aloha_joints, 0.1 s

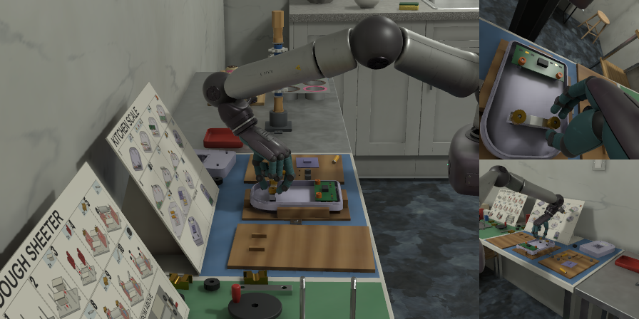R joints -44 68 -52 62 -129 -107 0, 514 198 58, 1 0 -100, -100 7 -1, 23, tips 15 27 124, 24 66 125, 7 65 125, -10 40 66, -22 39 60. Torso joints 638. Base. Camera 60 1636 641, 33 -89 -33, -94 -34 -2
[-0.764, 1.187, -0.903, 1.087, -2.255, -1.862, 0.005, 0.24, 0.015, 0.027, 0.124, 0.024, 0.066, 0.125, 0.007, 0.065, 0.125, -0.010, 0.040, 0.066, -0.022, 0.039, 0.060, 0.638, 0.000, 0.000, 0.000]

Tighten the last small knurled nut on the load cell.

[-0.884, 1.203, -0.930, 1.072, -2.537, -1.809, -0.496, 0.24, 0.016, 0.027, 0.124, 0.024, 0.066, 0.125, 0.007, 0.065, 0.125, -0.010, 0.040, 0.065, -0.021, 0.039, 0.059, 0.638, 0.000, 0.000, 0.000]
